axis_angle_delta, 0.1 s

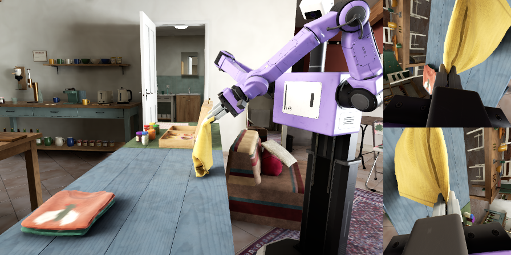R 496 -127 1052, 73 -25 -64, 57 -31 76, 8. L 561 -9 1053, 59 -49 -64, -56 32 -76, 7. Base. Camera 1021 829 1197, -40 -90 -19, -91 41 0

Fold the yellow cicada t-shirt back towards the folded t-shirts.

right position: -0.3 -0.1 2.3; rotation: 0.48 0.56 -0.67 2.6; gripper: 0.6
left position: 0.1 -0.3 2.3; rotation: 0.28 0.67 -0.69 2.5; gripper: 0.5
base: 0.0 0.0 0.0
